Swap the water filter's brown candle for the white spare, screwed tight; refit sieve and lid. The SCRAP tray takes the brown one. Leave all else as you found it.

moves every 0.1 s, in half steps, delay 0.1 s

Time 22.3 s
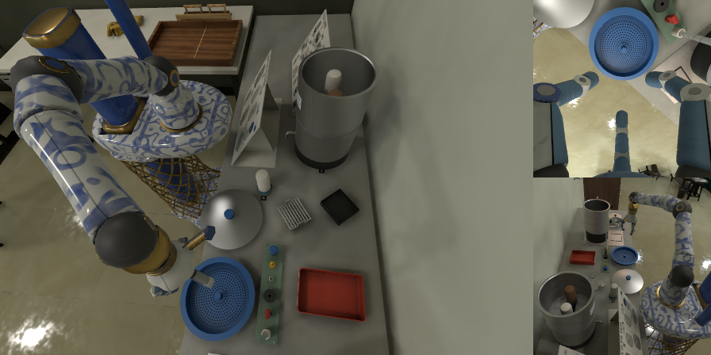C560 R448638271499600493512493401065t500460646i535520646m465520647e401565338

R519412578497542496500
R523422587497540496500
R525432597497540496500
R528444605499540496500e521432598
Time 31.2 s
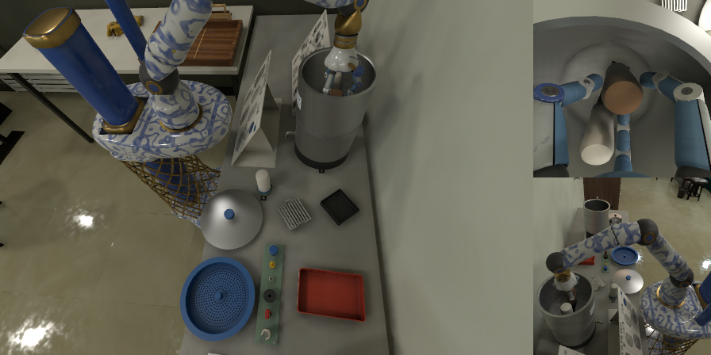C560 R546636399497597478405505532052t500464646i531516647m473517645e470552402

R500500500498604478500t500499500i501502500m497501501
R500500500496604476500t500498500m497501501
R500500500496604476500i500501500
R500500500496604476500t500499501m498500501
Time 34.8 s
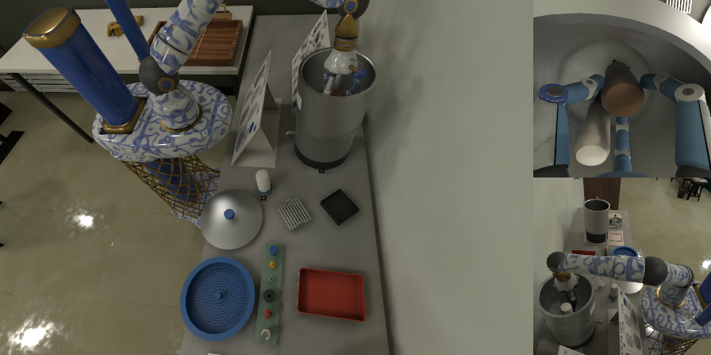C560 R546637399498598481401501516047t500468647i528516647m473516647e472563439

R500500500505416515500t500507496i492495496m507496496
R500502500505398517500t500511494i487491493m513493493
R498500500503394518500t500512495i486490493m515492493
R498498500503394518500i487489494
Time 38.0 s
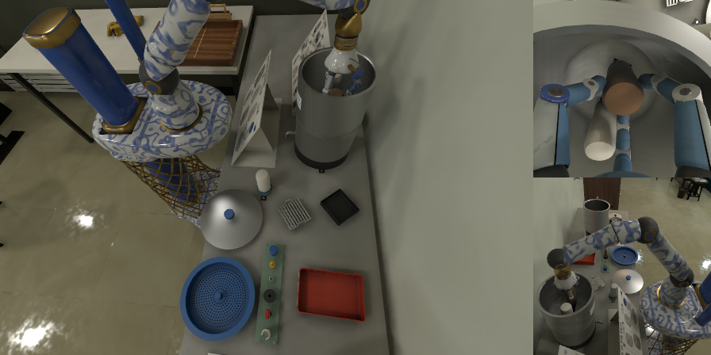C560 R546636399498599483401501516044t500470646i528515647m476515645e470552399

R500502500499480504500
Rt500511496m511490495
R500502500498500500500
Rt500509497i490492495m508493497
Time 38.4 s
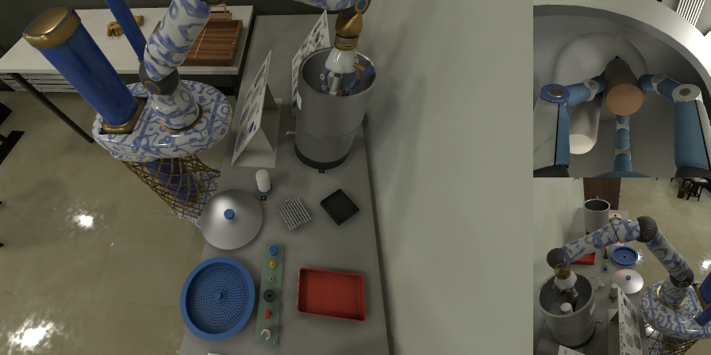C560 R546636399498599484401496489044t500470646i528515647m476515645e470552397

R500502500494502501500t500503500i496497499m503498500
R500502500492502501500t500499500i501500500m500500501
R500502500492500501500t500499500i501501500m499501500
R500502500492508499500t500498500i501501500m498501500
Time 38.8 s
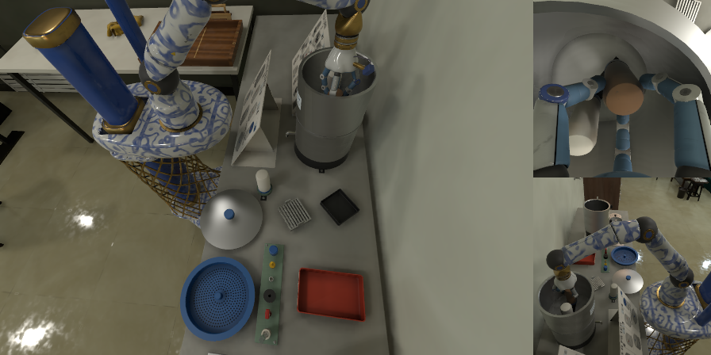C560 R546636399498598481401496489047t500469646i529516648m475516646e470552398

R500502500492546491500t500498500i502501500m498501500
R500500500495584483500t500495500i504503499m495502500
R500498500496600478500t500495500m494502501
R500500500496602476500
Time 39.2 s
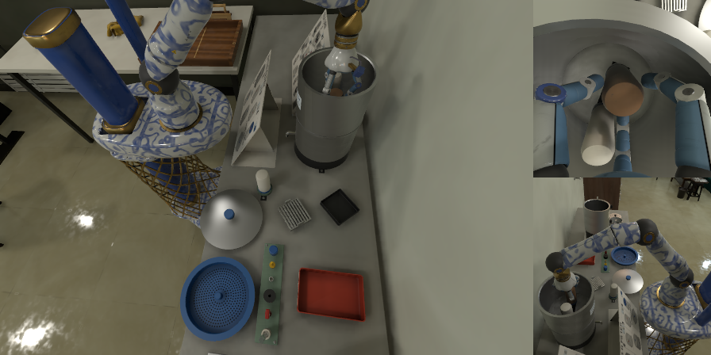C560 R546636399497597478406505533054t500465646i532518647m471518646e471552401

R500500500496602476500
R500500500498604476500
R500500500498604476500
R498500500496604478500
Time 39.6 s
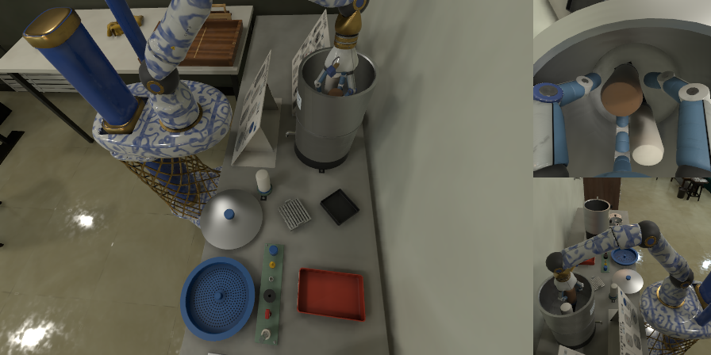C560 R546636399498597478459519589060t500462646i533519647m468519646e470552406

R498500500496604478500
R500502500496602476500
R500502500498604476500
R500500500498604476500
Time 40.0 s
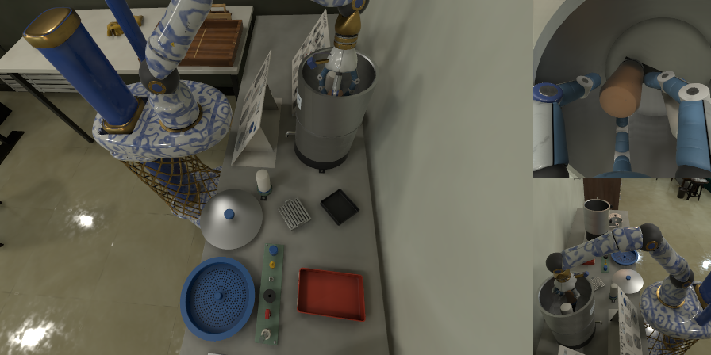C560 R546637399497597477529523593060t500462646i533519647m468519647e470552410

R500500500496604478500
R500500500496602478500
R500500500496602476500
R500500500496602476500
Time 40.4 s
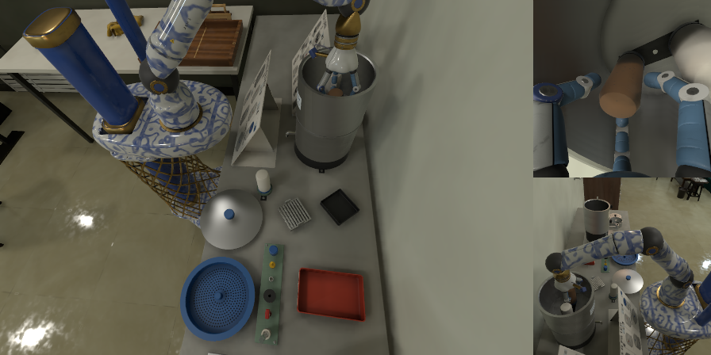C560 R546637399497597478594511533060t500462646i533519647m468519647e470552415

R500500500498602476500
R500500500498602476500e501504528
R500500500496602478500
R500500502496604476500
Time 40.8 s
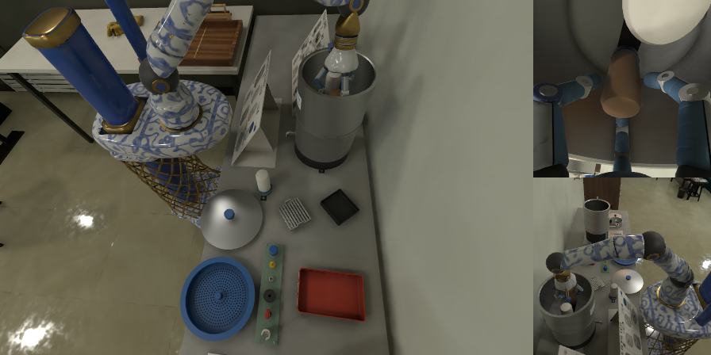C560 R546637399497597478589493456060t500462646i533519647m468519647e470553420

R500502500496604476500
R498500498496604476500
R500500500496602476500
R500500500496602476500
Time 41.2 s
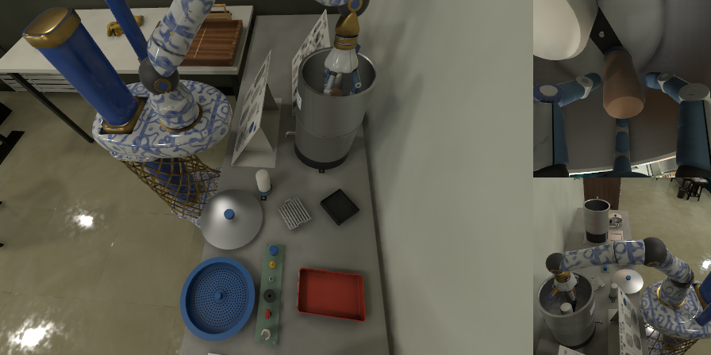C560 R546637399497597478529479406060t500462646i533519647m468519647e471555425

R500500500496604476500
R500500500498602476500
R500500500498604476500
R498500500496604478500
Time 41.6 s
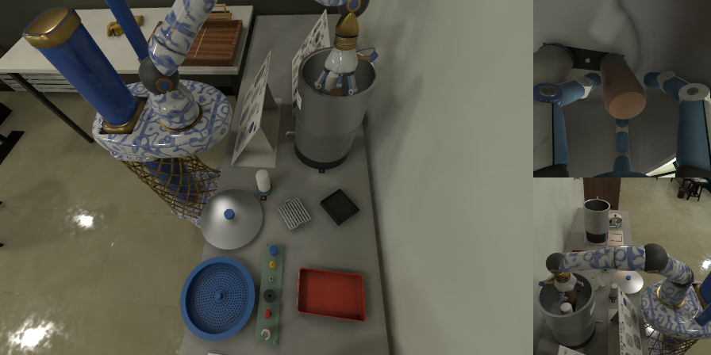C560 R546637399497598478449480416060t500462646i533519647m468519647e471557431

R500502500496602478500
R500502500496602476500
R498500500496604476500e503524532
R500500500496596478500
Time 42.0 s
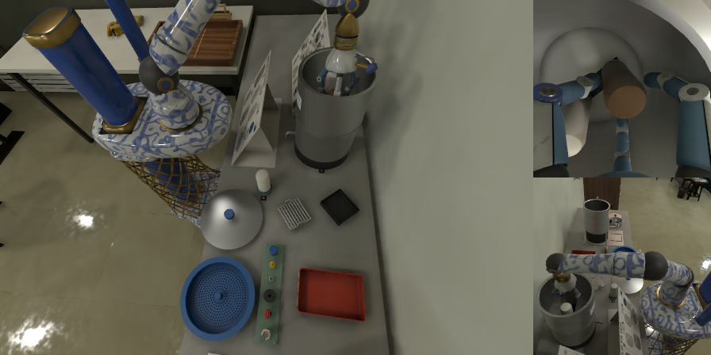C560 R546637399497598478402493480060t500462646i533519647m468519647e472561436

R502500500498558488500
hold
R498500498500502500500
hold
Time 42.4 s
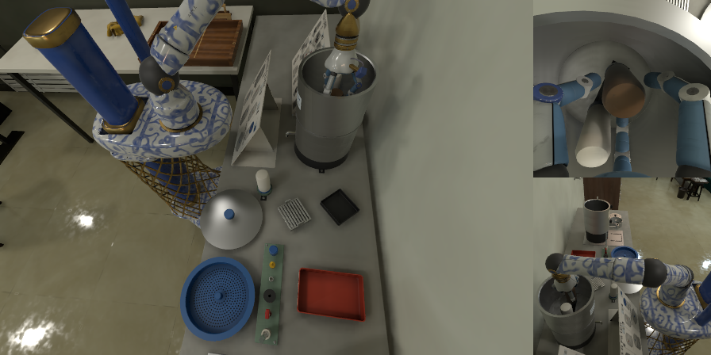C560 R546637399497597478401500516060t500462646i533519646m468519647e473564440

hold
R502498498502500500500t500502500i498499500m502499500
R502498498506500499500t500508500i493496500m507496500
R500498498508500499500t500511500i490494500m510494500
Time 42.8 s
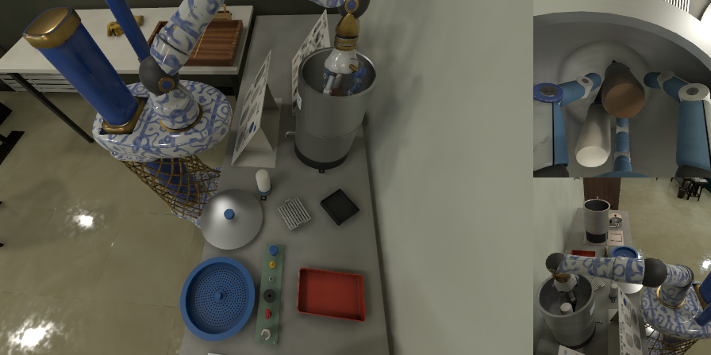C560 R546637399497598479401500516058t500463646i533519647m468519646e472564439

R500498498506492501500t500511500i490494500m510494500
R500500500505454507500t500501499i498499499m501499499
R500500500504416513500t500505498i493495497m507496497
R498500500503398518500t500509496i488491494m513493494
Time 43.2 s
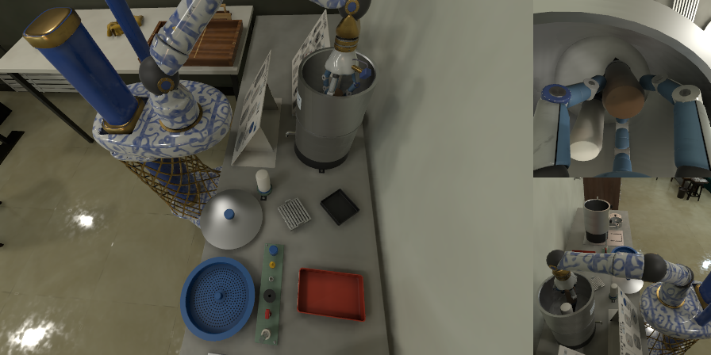C560 R546637398498599483400496491047t500469647i528517647m473515647e472562436

R500500500503396518500t500511496i486490494m515492494
R500498502503396518500
R500498500503396518500m514493494
R500498500503396518500i487489494
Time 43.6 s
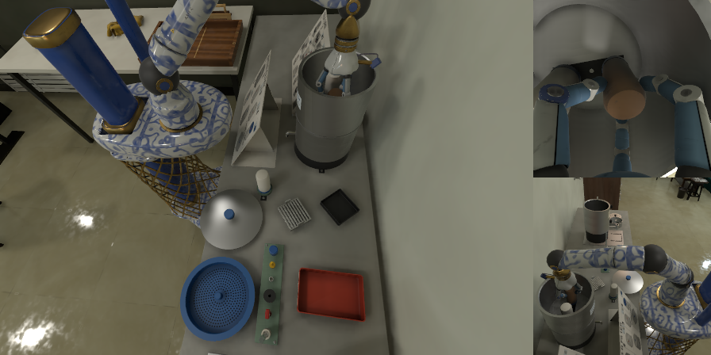C560 R546637399498599483438485423044t500471645i526517646m474515647e471558431

R498498500501396518500m515493493
R500498500501396518500
R500498500501396520500
R500498500501394520500i489488495m516493493
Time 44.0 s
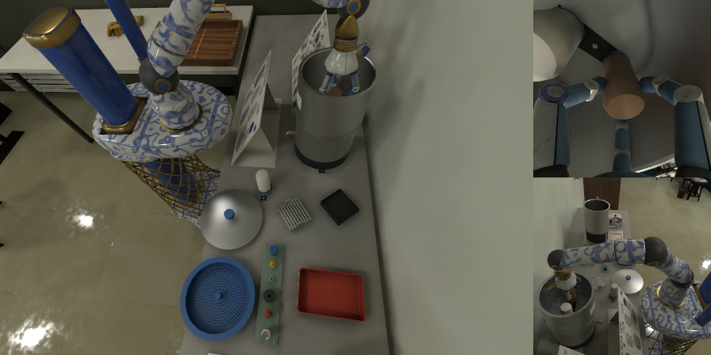C560 R546637399499599483515483403044t500471645i525517645m473515647e470555425

R500498500501396520500
R500498500501396520500
R500498502501396520500i491489497m517495493
R498498502501394520500
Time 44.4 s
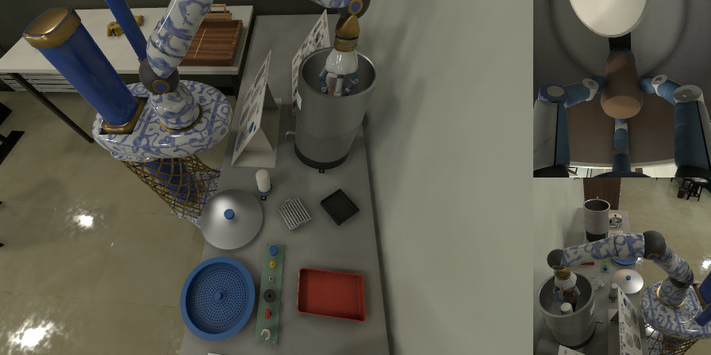C560 R546637398499599483576490435044t500470646i525516644m473514647e470553419

R498498502501394520500
R498500500501396520500i493490498e504500487
R500500500501396520500
R498500502499396520500
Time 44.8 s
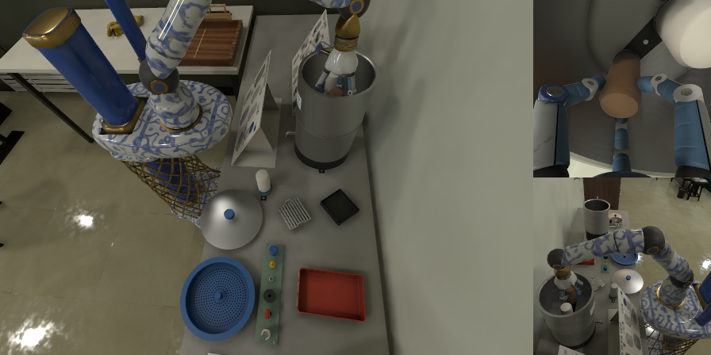C560 R546636399499599484598505521044t500469646i525514644m473514646e469551415

R498500500499396518500
R498500500501396518500t500513495i492493498m515495494
R498500500499394520500
R498500500499396518500
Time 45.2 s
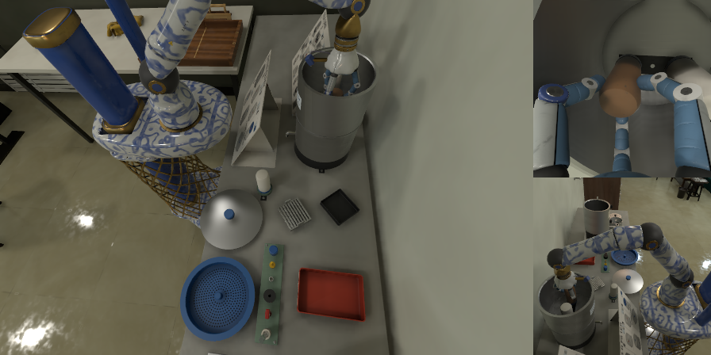C560 R546636399499599484551515585044t500468647i527513645m475515645e469551410

R498500500499396518500i489494497m512494496
R498498500499396520500
R498498500499396520500
R498500500501394518500m510494497
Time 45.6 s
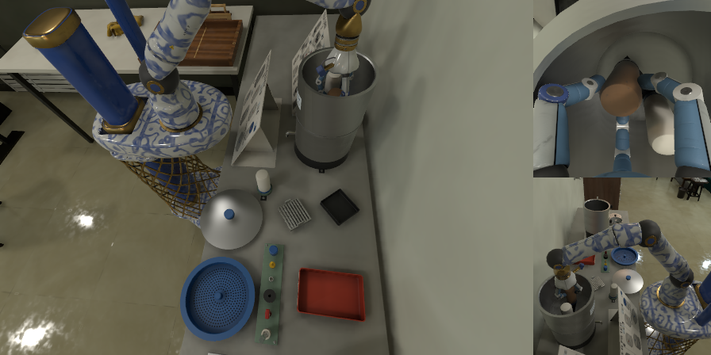C560 R546636399498599483472515595044t500468647i528513646m476514644e470551405

R498500498501394518500
R500500498501396518500i487493495m509493498
R500500498499396518500
R498500498499396518500
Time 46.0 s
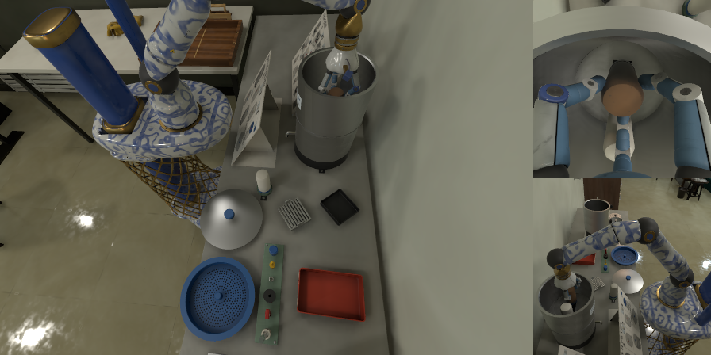C560 R546636399498599484416507553044t500469646i528514646m476515644e470552400

R497500496501404518500
R499494496500440510500m510491497
R499488496499480504500
R498482498
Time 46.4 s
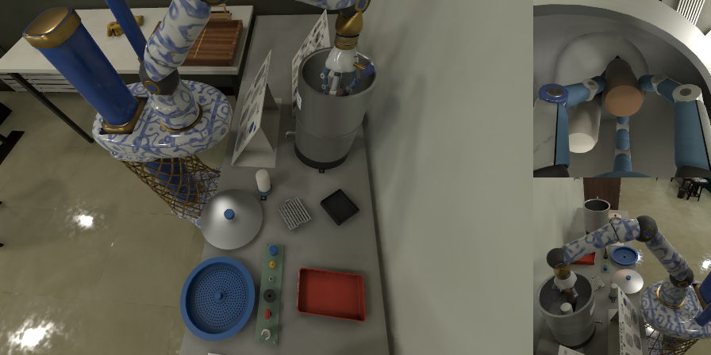C560 R546636399498599484401497490044t500470645i527515646m475515645e470552397

R500480500i489491495m512491495
R500486500
hold
hold
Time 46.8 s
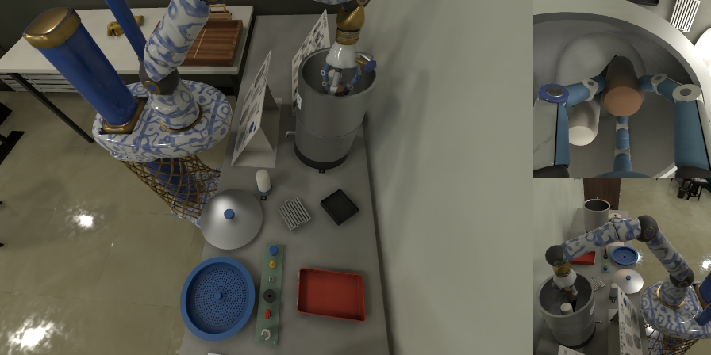C560 R546632399498599483401496489044t500470646i527515646m475515646e470552397

R500498500
R500494500t500513496i486489494m514489494
R500476500t500516494i483487492m518487492
R500454500500502500500t500517494i482487492
R498428500500506500500
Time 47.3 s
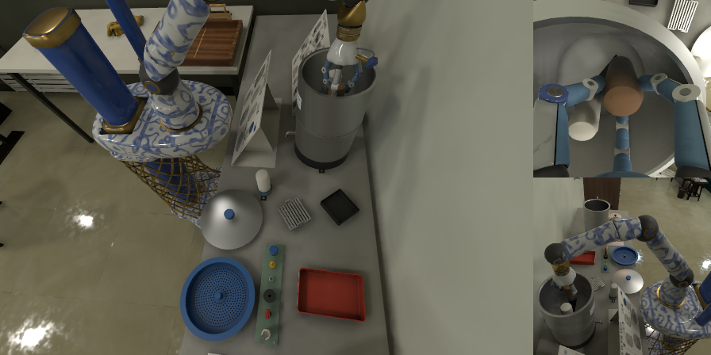C560 R546629399498599483401496490044t500470646i527514646m475514646e469551397

R500406500500506498500e490490500
R500392500500506498500e493494497
R498386498500508500500e502502502
R499394496500508500500e511510504
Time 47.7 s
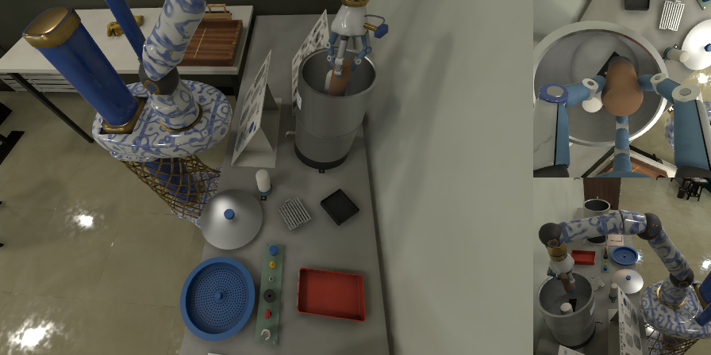C560 R546607399498599483400497495044t500470646i527514646m475514646e467549397

R498410490500508498500e514514502
R495436470499508496500e503506491
R491462449499510494500e488492480
R489482423498514490500e468478467
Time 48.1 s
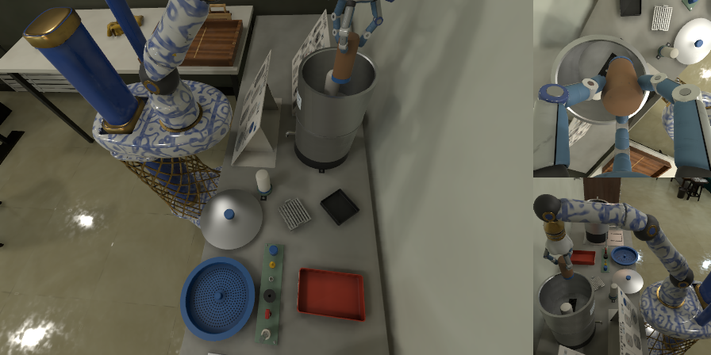C560 R546590394500599483400500501044t500470646i526514646m475514646e468551397

R488494403500516486500e454474457
R485498389499518484500e451478451
R484500383499520482500e453482449
R484498383501520482500e455486451
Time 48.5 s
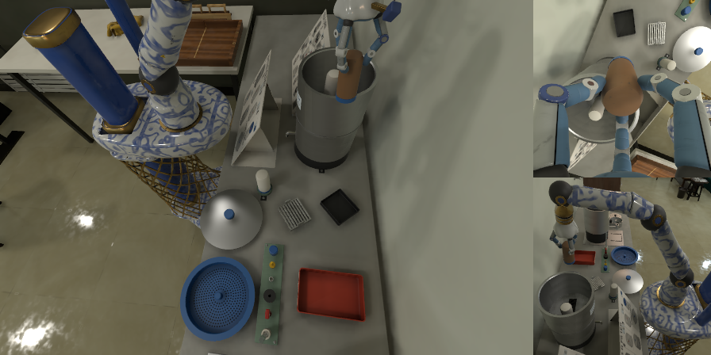C560 R543589372508598482402511514044t500470646i526514646m475514646e460546387

R482498383501518484500m517487492e461494450
R482498381501518484500e465500447
R484498379501520482500e466506445
R484498381503520481500e470512444
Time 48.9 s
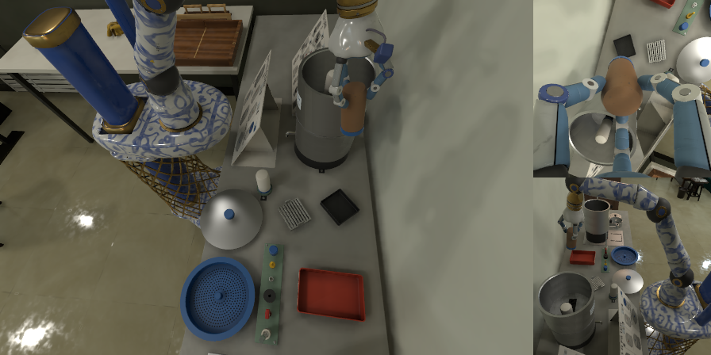C560 R540589345518597482407523529044t500469646i526514646m475514646e451545376

R484498381503518483500e476522443
R484500381503518481500e480526442
R482502381503518481500e480530442
R482508383505518481500e482536440
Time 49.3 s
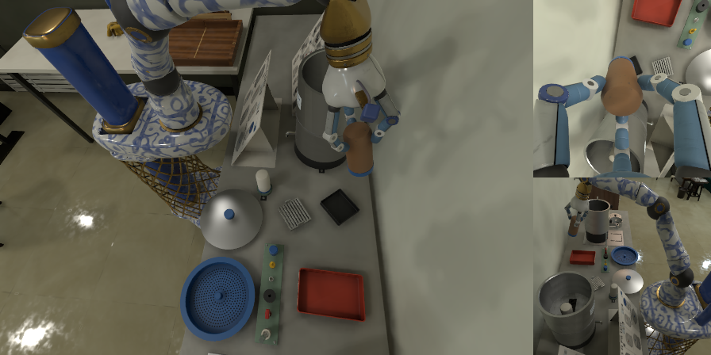C560 R537589322528594482415533541043t500469646i526514646m475514646e446549363

R484518383505518481500e484544440
R485530385503516479500e478544441
R483542389502516477500e472544444
R485556399502514477500e465544449
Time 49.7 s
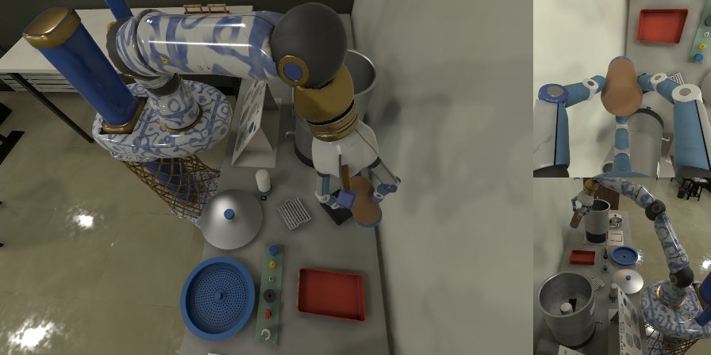C560 R533594293540589480428544554043t500469646i526514646m475514646e442559349

R487570411502512475500e457542448
R489586425500510476500
R489598437498508478500
R494608452496504478500t500518493m516486492
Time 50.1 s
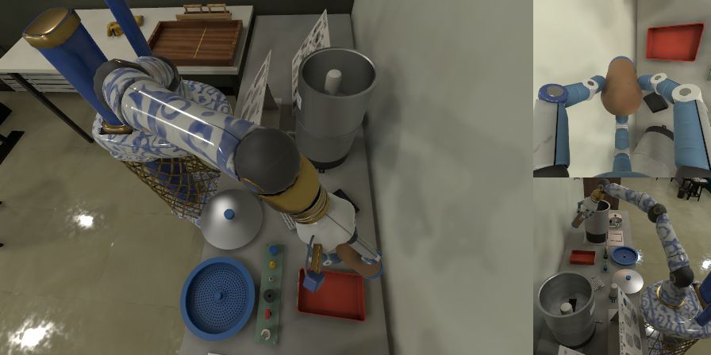C560 R530611273553582478442555560044t500469646i526514646m475514646e434569338

R494616466494502479500
R495618481495502481500e451556464
R497618492493500485500e455572463
R500622498491498485500e464574468
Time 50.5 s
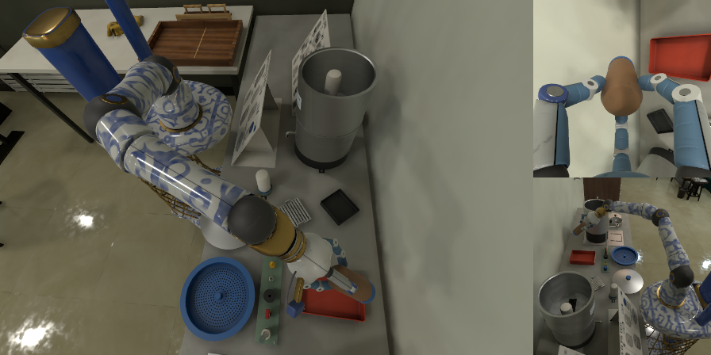C560 R529637266564572474452564560043t500469646i526514646m475513646e424580330

R500622502491498485500e473574474
R501622506493498485500e480578479
R501620506493498485500e485580484
R499610504492498487500e490582488
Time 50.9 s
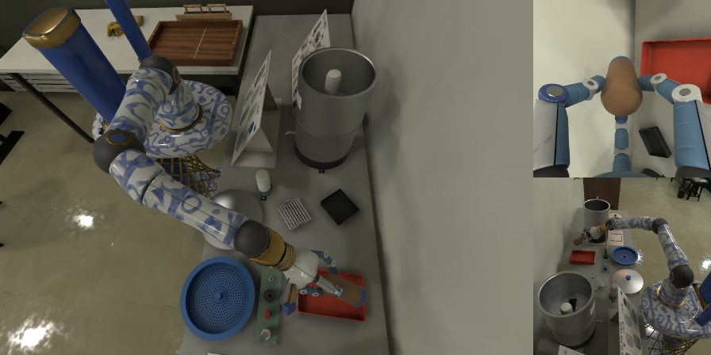C560 R530664266572563471459573555043t500469646i526515646m475513646e418597323

R499600504492498487500i483487492m517487492e495576493
R500576502494500491500
R500552502497500494500
R498526502
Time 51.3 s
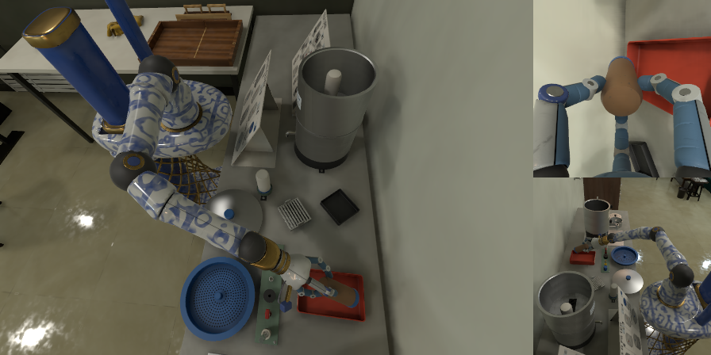C560 R530683266577556469464578551043t500469646i526514646m475514646e417612322

R498506500500500498500
R500498500
hold
R500502500
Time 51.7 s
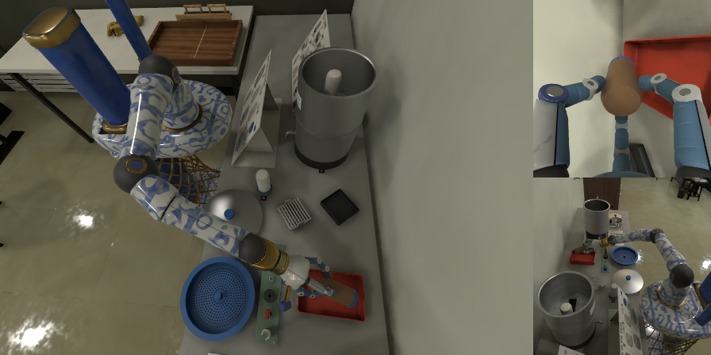C560 R530685266578555469465579551043t500469646i526514646m475514646e417616322

R501514504i484486492
R501530508
R501540506
R501544504
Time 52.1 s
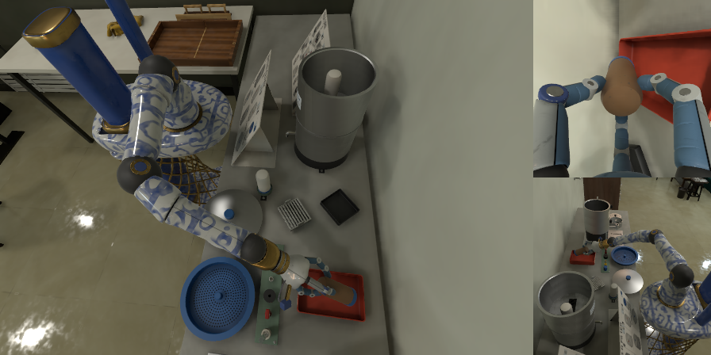C560 R530690267578555469465579551043t500469646i526514646m475514646e418617322

R500534502
R498524500
R498520498
R498516498
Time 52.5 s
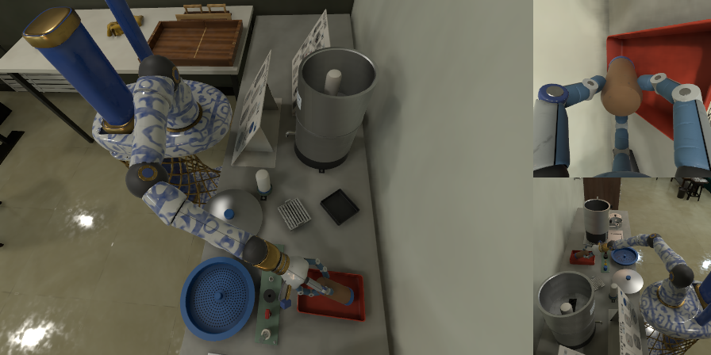C560 R530697267578555469465579551043t500469646i526514646m475514646e418624323

R500508500
hold
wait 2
R498498500t500509497i491493497m508493497
R496498501t500499500i499500500m501500500
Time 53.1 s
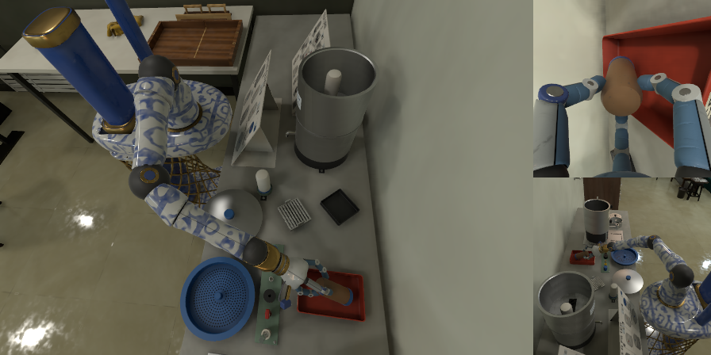C560 R530699267578555469465579551043t500469646i526514646m475514646e418627323

R496496501i501500500m499500500
R496496503t500499500i501501500m499501500
R496496503t500499500i502501500m498501500
R496492503t500498500i502501500m498501500
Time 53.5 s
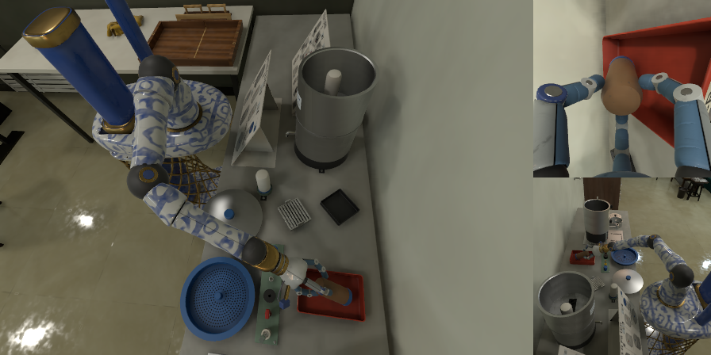C560 R529699268578555469465579551048t500467646i528515646m473515646e418626323

R490478504501500504500t500491500i508504500m492505500
R486460511504500510500t500486500i514508499m487507500
R477442522507500515500t500482500i520512499m484510500
R470436538510500521500t500482500i518511499m483510500
